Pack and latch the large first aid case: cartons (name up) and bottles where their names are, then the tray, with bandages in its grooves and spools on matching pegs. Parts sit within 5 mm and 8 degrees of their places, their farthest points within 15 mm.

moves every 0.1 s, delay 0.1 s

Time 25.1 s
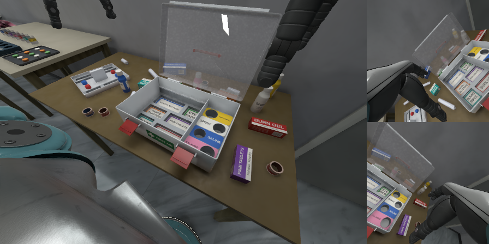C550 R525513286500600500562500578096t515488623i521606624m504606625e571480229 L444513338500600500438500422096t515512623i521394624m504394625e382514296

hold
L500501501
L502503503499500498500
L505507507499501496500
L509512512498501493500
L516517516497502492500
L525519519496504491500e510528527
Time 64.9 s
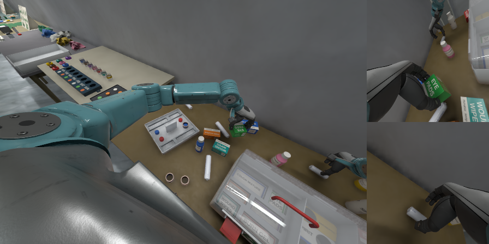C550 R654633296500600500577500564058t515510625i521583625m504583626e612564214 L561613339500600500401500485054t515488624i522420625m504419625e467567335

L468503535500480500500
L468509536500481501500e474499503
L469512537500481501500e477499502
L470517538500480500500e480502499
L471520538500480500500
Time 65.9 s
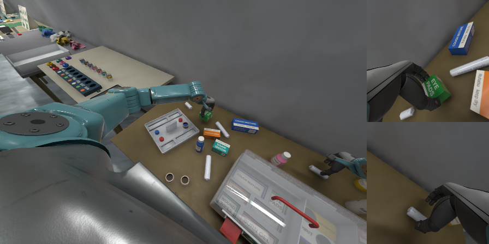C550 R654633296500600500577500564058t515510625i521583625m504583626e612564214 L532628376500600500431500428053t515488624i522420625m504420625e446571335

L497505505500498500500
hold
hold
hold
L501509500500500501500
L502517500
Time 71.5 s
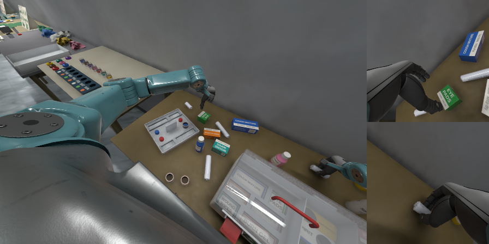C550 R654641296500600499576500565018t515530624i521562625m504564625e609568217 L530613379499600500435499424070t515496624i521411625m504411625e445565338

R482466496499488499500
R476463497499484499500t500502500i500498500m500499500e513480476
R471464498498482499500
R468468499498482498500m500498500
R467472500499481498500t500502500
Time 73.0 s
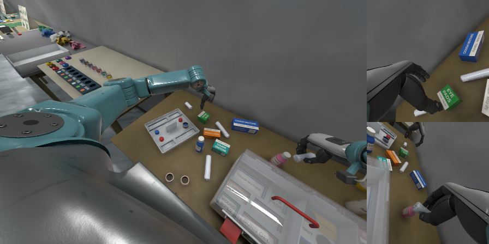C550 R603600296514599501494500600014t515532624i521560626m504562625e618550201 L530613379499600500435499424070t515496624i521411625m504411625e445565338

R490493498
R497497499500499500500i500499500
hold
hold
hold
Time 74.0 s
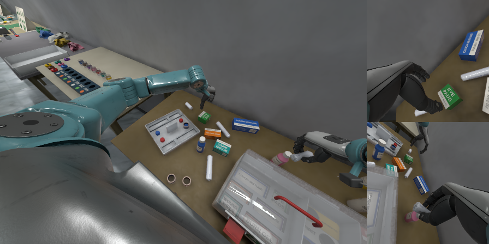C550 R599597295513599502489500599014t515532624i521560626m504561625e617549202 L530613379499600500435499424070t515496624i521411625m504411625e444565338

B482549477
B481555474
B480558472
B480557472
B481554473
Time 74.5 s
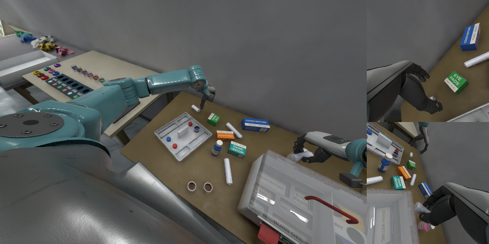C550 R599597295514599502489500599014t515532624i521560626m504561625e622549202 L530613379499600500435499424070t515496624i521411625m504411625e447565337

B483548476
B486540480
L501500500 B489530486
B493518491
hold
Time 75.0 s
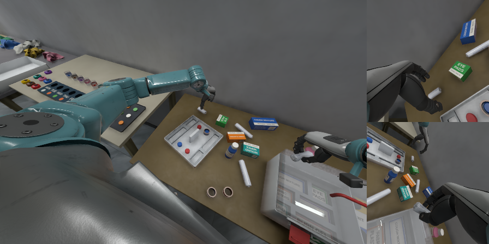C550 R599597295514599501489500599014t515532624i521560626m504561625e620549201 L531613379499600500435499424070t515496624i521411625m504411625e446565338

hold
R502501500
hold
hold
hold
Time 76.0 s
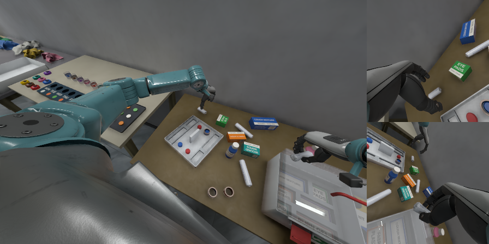C550 R599597295514599501489500599014t515532624i521560626m504561625e619549202 L530613379499600500435499424070t515496624i521411625m504411625e445565338

R465509510499495500500
R455511512499491500500
R448511513499488500500
R446510512498486500500
R445511512498485499500e486505536
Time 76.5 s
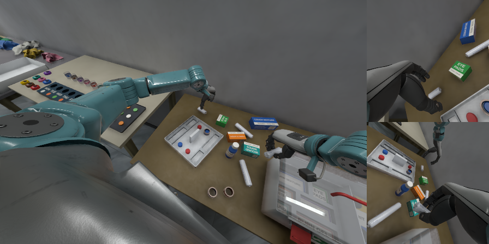C550 R577602301514599502474502597014t515532624i521560626m504561625e615553213 L530613379499600500435499424070t515496624i521411625m504411625e445565338

R445511512498484499500
R445512511499484499500
R445514510499484500500
R446518511498484500500
R447521511498485499500
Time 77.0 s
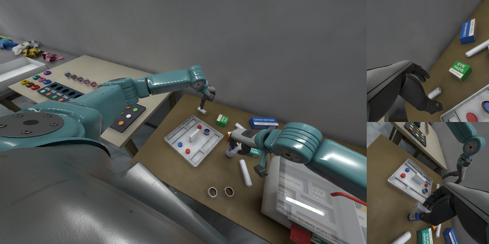C550 R551608306515599503450505587014t515532624i521560626m504561625e606557232 L530613379499600500435499424070t515496624i521411625m504411625e445565338

R450525511499486499500
R452529511499487499500e468513527
R457534511499489500500e466514524
R461537511500492500500
R471534510500496500500
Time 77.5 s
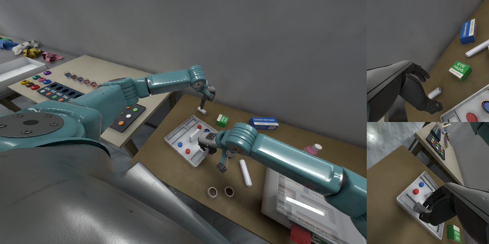C550 R523625313516599503429509570014t515532624i521560626m504561625e589564248 L530613379499600500435499424070t515496624i521411625m504411625e445565338

R480528508
R489517504
R495507502e494509498
hold
R500501500
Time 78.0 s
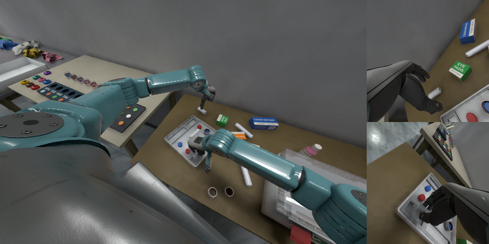C550 R515635316516599503428509569014t515532624i521560626m504561625e578572251 L530613379499600500435499424070t515496624i521411625m504411625e445565338

hold
hold
hold
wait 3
R501505499501499500500
R501511499
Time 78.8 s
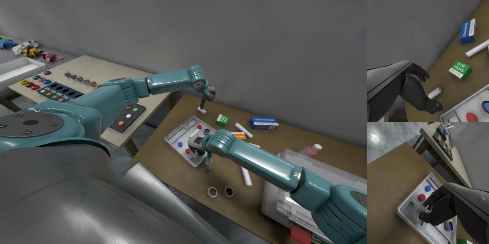C550 R515635316516599504428509569014t515532624i521560626m504561625e578572251 L530613379499600500435499424070t515496624i521411625m504411625e445565338

R501512499
R500509500e496510496
R497506498e495511495
R496503496e496510495
R497501497
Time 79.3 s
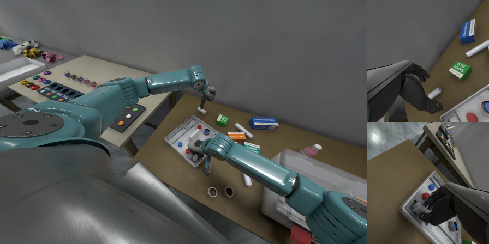C550 R514640315516599504427508568013t515532624i521559626m504561625e577577249 L530613379499600500435499424070t515496624i521411625m504411625e445565338

hold
hold
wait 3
Rt500499500i500501500m500501500
Rt500496500i500506500m500504500
Rt500495500i500508500m500506500
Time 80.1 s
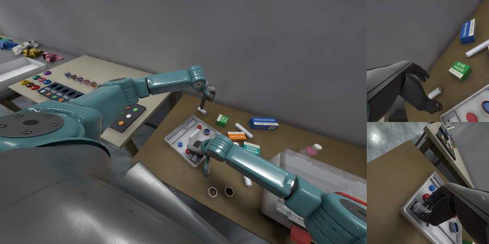C550 R514640315516599505427508568014t515531624i521559626m504562625e576578248 L530613379499600500435499424070t515496624i521411625m504411625e445565338

Rt500496500i500508500
Ri500507500
Ri500503500
Rt500499500
R499498500i500499500
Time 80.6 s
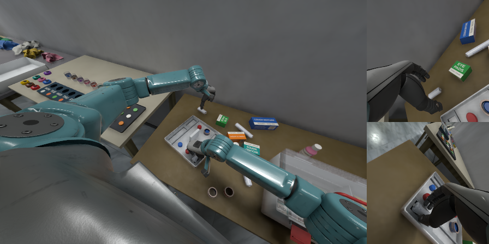C550 R514640315516599504427509568026t515526625i521569625m504567625e576578248 L530613379499600500435499424070t515496624i521411625m504411625e445565338

R498490500
R499482500
R508480505499503501500
R518482512499507501500
R529481519498511502500
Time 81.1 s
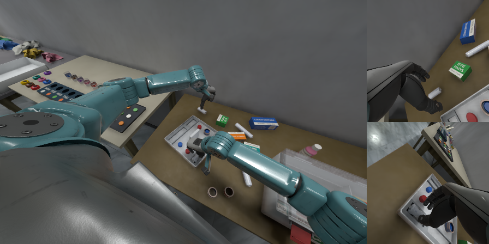C550 R515634315515599504428508569027t515526624i521568625m504568625e578576249 L530613379499600500435499424070t515496624i521411625m504411625e445565338

R537477523498514503500
R542476525498516504500
R544476524498518504500
R544477522499518504500
R545478521499518504500
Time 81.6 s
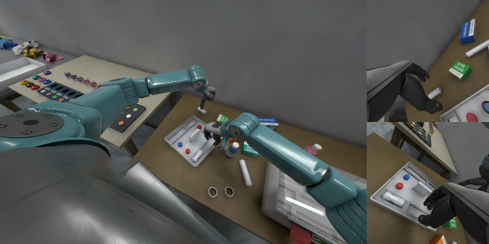C550 R534623327510599497448508585027t515526624i521568625m504568625e584569249 L530613379499600500435499424070t515496624i521411625m504411625e445565338

R545481519499519504500e511486499
R544482517500519504500
R544483514500518504500
R544484512500518504500
R545487510500519504500
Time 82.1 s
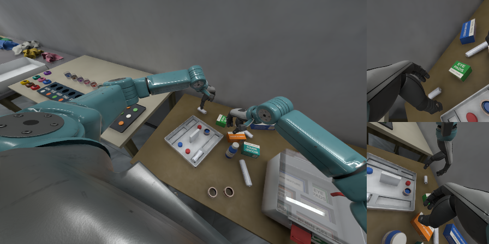C550 R555613335501600494476506597027t515526624i521568625m504568625e589563248 L530613379499600500435499424070t515496624i521411625m504411625e445565338

R545488508501519504500
R546489505501518504500
R546491503501518504500
R546493501502519504500
R547495498502519504500
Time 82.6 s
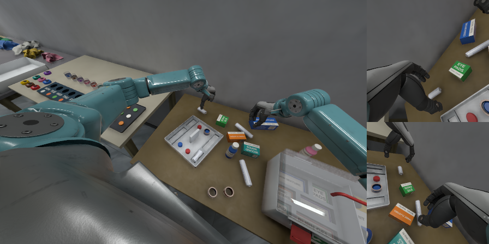C550 R581606340490599496513505599027t515526624i521568625m504568625e594560246 L530613379499600500435499424070t515496624i521411625m504411625e445565338

R547497495502518504500e513496488
R548498492503518504500e514496487
R548500489503518503500
R548502487503519503500
R548505484503519503500
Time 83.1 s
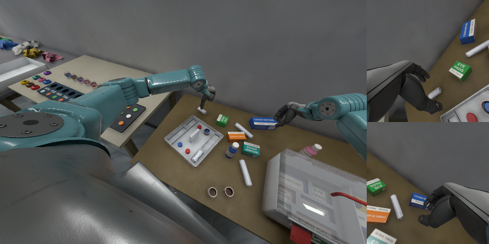C550 R606604337483598506545503589027t515526624i521568625m504568625e600559239 L530613379499600500435499424070t515496624i521411625m504411625e445565338

R549506481503518503500
R549509478504518503500
R548510476504518503500
R546512474503517502500
R543512474503515501500e510503481
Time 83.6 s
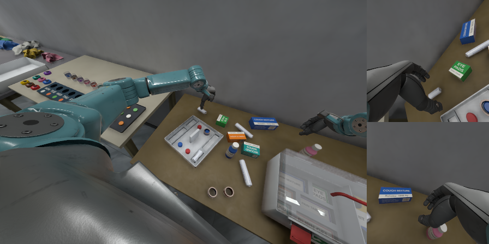C550 R632608327481596518572501569027t515526624i521568625m504568625e606561230 L530613379499600500435499424070t515496624i521411625m504411625e445565338

R535512477503512501500e508502483
R526510482502508501500
R514506490501505500500
R506502496
hold
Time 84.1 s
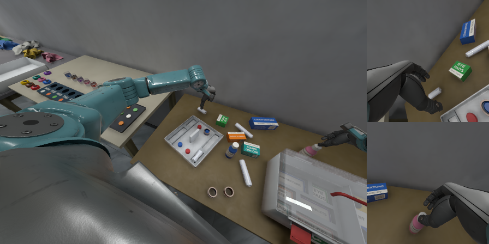C550 R648613316483595525584500554027t515526624i521568625m504568625e609563222 L530613379499600500435499424070t515496624i521411625m504411625e445565338

hold
hold
R499508501t500495500i500505500m500506500
R500515501t500492500i500508500m500508500
R500517500
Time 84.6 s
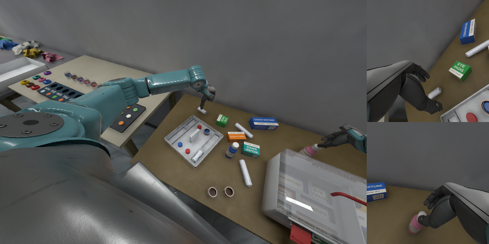C550 R649614316484595526584500554029t515525625i521569625m504569625e609563223 L530613379499600500435499424070t515496624i521411625m504411625e445565338

R500515500
R500514500
R500512500
R500507500
hold
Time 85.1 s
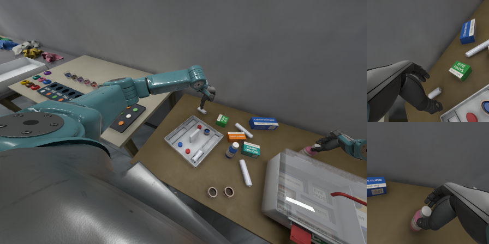C550 R648622316484595526584500554042t515518624i521576625m504575625e607567224 L530613379499600500435499424070t515496624i521411625m504411625e445565338

R500500500
hold
Rt500504500i500498500m500497500
Rt500506500i500495500m500495500
Rt500506500m500495500
Rt500505500i500495500m500495500
Rt500504500i500495500m500495500
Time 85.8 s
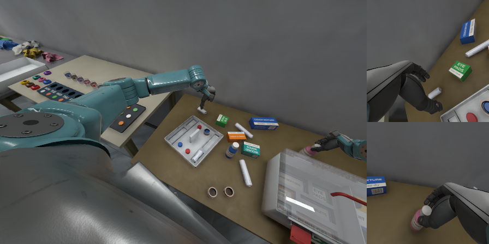C550 R648623316484595526584500554033t515523624i521571625m504571625e607567224 L530613379499600500435499424070t515496624i521411625m504411625e445565338

Rt500504500i500495500m500495500
Rt500504500i500495500m500495500
Rt500505500i500495500m500495500
Rt500499500i500495500m500500499
Ri500497500m500500499
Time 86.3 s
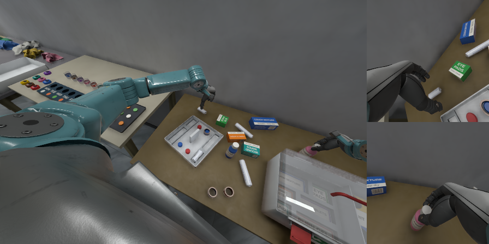C550 R648623316484595526584500554022t515527625i521564626m504565626e607567224 L530613379499600500435499424070t515496624i521411625m504411625e445565338

Rt500506498m500497499
Rt501512497i500497498m500496499
R500498500t501508499i500499499m500497500
R500490499500499500500t501507499i500498499
R500479497500498500500t500508498i499496499m501496499
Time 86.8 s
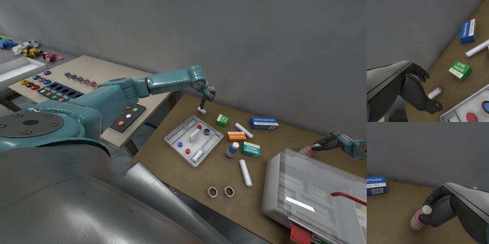C550 R648622316484595526584500554020t515528624i521563625m503565626e607567224 L530613379499600500435499424070t515496624i521411625m504411625e445565338

R502467491500495501500m501495498
R503459485500491502500t500508498
R505453479500487502500t500509498i500495499
R507451475500484502500t500511497i500494498m500495498
R509451472500483502500m500494498e513477478
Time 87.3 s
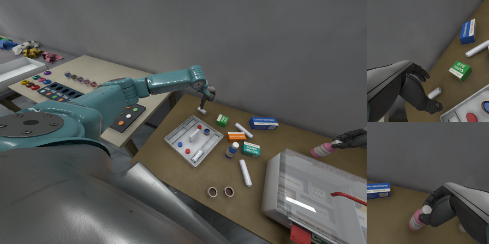C550 R650602309478595523575501566020t515529624i521563625m504565626e613561216 L530613379499600500435499424070t515496624i521411625m504411625e445565338

R509453470500482502500e511477481
R509455467500481502500
R509457464499481502500
R509459461499481502500
R507462459499481502500
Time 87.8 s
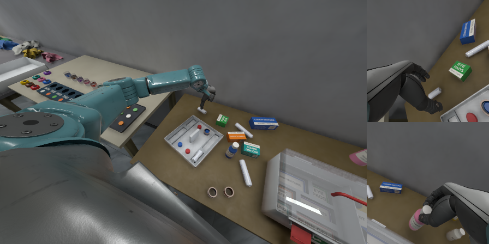C550 R654578291469594514549503587019t515529624i521563625m504564626e618549206 L530613379499600500435499424070t515496624i521411625m504411625e445565338

R504467455499482502500
R501472453499483502500
R497478451498484502500
R494484453498486501500
R492492461499490501500
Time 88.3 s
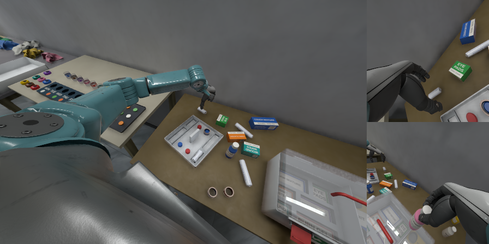C550 R654562266464593502520505598019t515529624i521563625m504564626e620542198 L530613379499600500435499424070t515496624i521411625m504411625e445564338

R492498472499493501500
R495501485
hold
hold
Rt500507499i500497500
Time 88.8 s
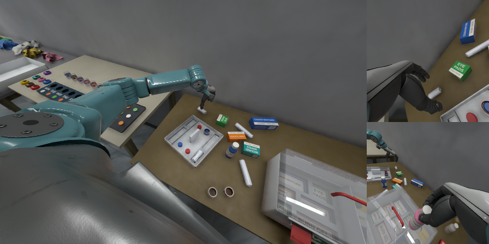C550 R652561256464593498511506599019t515529624i521563625m504564626e620542189 L530613379499600500435499424070t515496624i521411625m504411625e445565338

hold
Rt500508498
Rm500495498 B498497496
B493491482
B485483465
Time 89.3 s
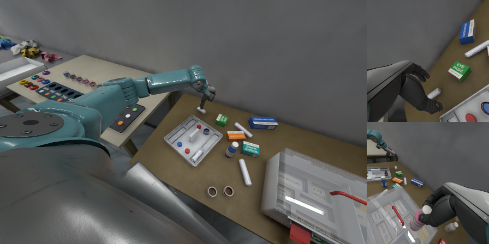C550 R652561256464593498511507599020t515528625i521563626m504564626e620542190 L530613379499600499435499424070t515496624i521411625m504411625e444564338

R501500496 B477476450
B473472441
B473472440
B475475445
B481480457
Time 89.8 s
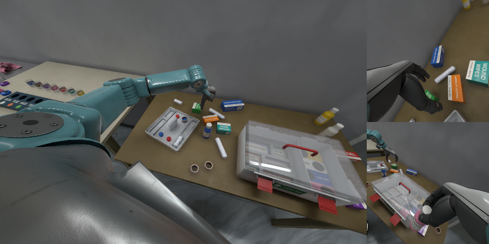C550 R651561256464593498511506599020t515528624i521563626m503564626e620542195 L530613379499600500435499424070t515496624i521411625m504411625e442565340

B488488473
hold
hold
hold
hold
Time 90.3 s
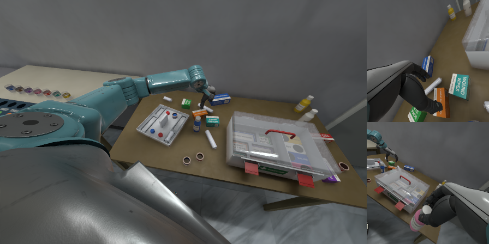C550 R651561256464593498511506599020t515528624i521563626m503564626e620542189 L530613379499600500435499424070t515496624i521411625m504411625e445564338

hold
hold
hold
L502486495t500499500i500501500
L505472488t500495500i500504500m500502500
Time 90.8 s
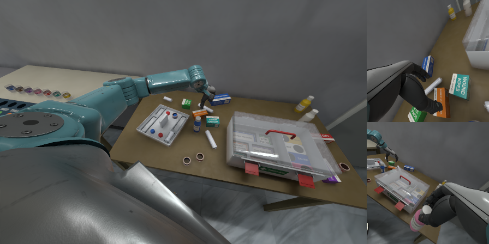C550 R651561256464593498511506599020t515528624i521563626m503564626e620542189 L530612379499600499435499424070t515496624i521411625m504411625e445564338

L510466476t500498500i500501500m500501500
L514469464t500496500i500503500m500502500
L517473455503499497500t500501500i500499500m500501500
L519478451506498495500
L519484448509497492500
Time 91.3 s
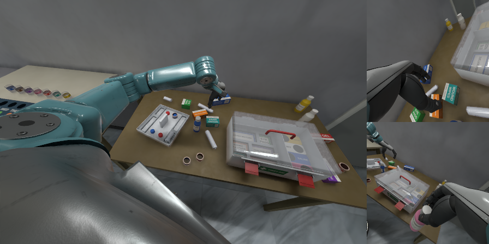C550 R651561256464593498511506599020t515528624i521563626m503564626e620542189 L537596362502600503435504424065t515493624i521414625m504413625e447562339

L519487447512497491500e518509497
L519491446513496490500e525512494
L519494446514496489500e533517490
L519498446514496489500e539520485
L520501447515496489500e544521480
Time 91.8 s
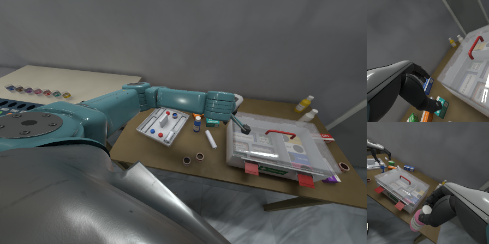C550 R651561256464593498511506599020t515528624i521563626m503564626e620542189 L547591337517596524443529423066t515494624i521413625m504413625e459568337

L521505447516496489500e548520475
L521510448516496489500e548520469
L522517451515495490500e542526461
L521525455515496490500e530536452
L517535464514496491500e512541450
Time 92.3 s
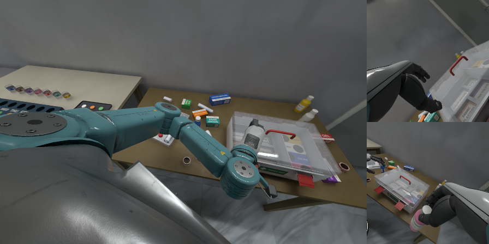C550 R651561256464593498511506599020t515528624i521563626m503564626e620542189 L558595310532580551458560432066t515494624i521413625m504413625e482580322

L513541475513497492500e498540453
L508540487511498494500e489533462
L504534495508499496500e486525471
L501521499e489516482
L500509500501500499500e493508491
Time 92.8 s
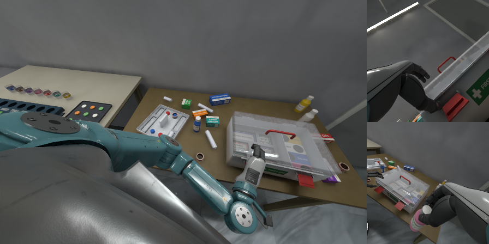C550 R651561256464593498511506599020t515528624i521563626m503564626e620542189 L565614299538562569470578446066t515494624i521413625m504413625e482598299

L500502501e497503497
hold
hold
hold
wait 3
L501499507e496502500
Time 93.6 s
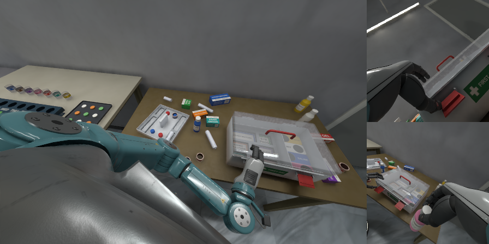C550 R651561256464593498511506599020t515528624i521563626m503564626e620542189 L564615299538562569470579446066t515494624i521413625m504413625e480600297

L503499513e493504499
L504498514501500500500
L503495511
L502489507500500500500
L501485504498500501500
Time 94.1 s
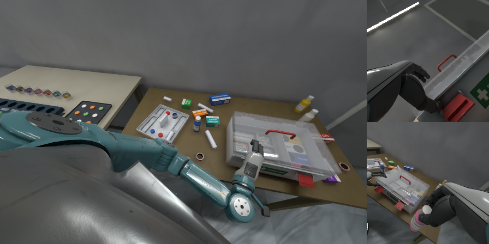C550 R651561256464593498511506599020t515528624i521563626m503564626e620542189 L566614305538561569470579446067t515494624i521413625m504413625e479601298

L502481506
L502478509499500501500t500498500
L502475509498500501500t499497500
L503471511497500501500t499495500
L504466513497500501500e509488513
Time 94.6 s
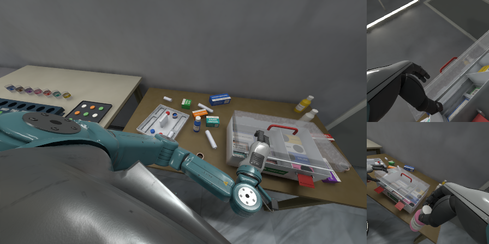C550 R651561256464593498511506599020t515528624i521563626m503564626e620542190 L567604308537564567469577444069t516497624i521413625m504413625e480598301

L504462517497500502500t499495500e511485515
L505458522496499503500e512482516
L507457528495500503500e512481516
L509460532494500503500e512479517
L510464537493500504500t500498501e511476518
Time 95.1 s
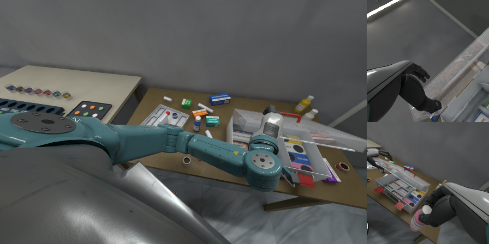C550 R651561256464593498511506599020t515528624i521563626m503564626e620542189 L569584317534571562466571438065t515493624i521413625m504413625e485590309

L511467540492500504500e510472520
L510471543492500504500e508472520
L506478547491500505500t500499500
L503484550491500505500t500501500
L502492551492500504500
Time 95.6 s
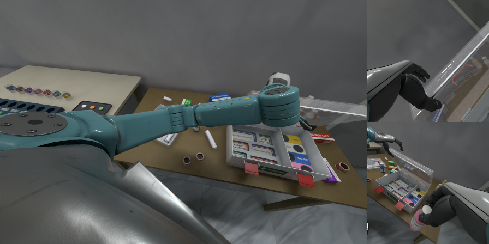C550 R651561256464593498511506599020t515528624i521563626m503564626e620542189 L574567341526583549460556427064t515491625i521413625m504413625e490577318

L503500551494500503500
L507505551495500502500t500501499
L510508550497500502500e501484509
L511512548497500502500t500501500
L510513545498500501500
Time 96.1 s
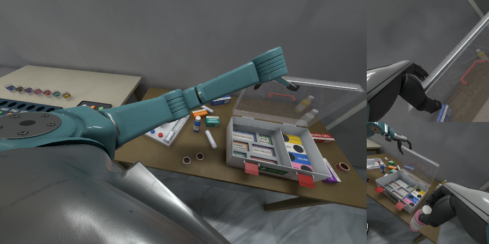C550 R651561256464593498511506599020t515528624i521563626m503564626e620542189 L577568368521589540457545422065t515493624i521413625m504413625e490568324

L509506533498500500500
L506495522
L504485512
L500480506
L493478499499499500500
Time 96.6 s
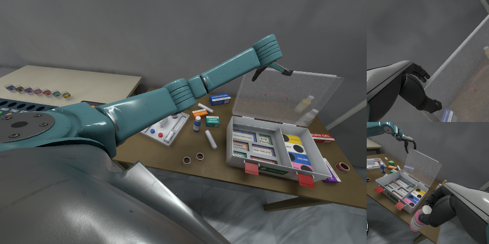C550 R651561256464593498511506599020t515528624i521563626m503564626e620542189 L581566381521590537457543420066t515494625i521412625m504413625e493560325

L485479496497496499500
L474476499494492497500
L465475506492489496500
L462476516491488496500
L466480523492490496500e487486512
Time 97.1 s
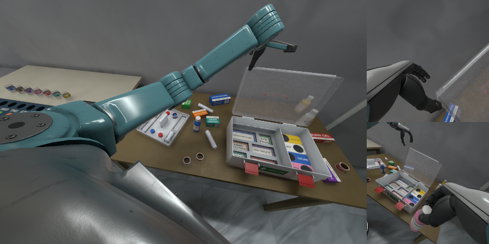C550 R651561256464593498511506599020t515528624i521563626m503564626e620542189 L568554382521593531469536412066t515494625i521412625m504413625e491557329

L475484522495493497500
L483488517
L492493508
hold
L500500500
